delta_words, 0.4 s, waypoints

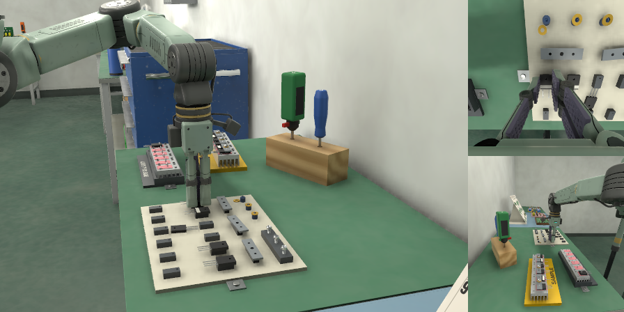R -75 338 832, 0 100 0, 25 0 -97, 19. Base. Camera 1130, 0 30 95, 100 1 0

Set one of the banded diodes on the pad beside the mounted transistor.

R left 1 up 21 away 3 tipaway 0 close 8
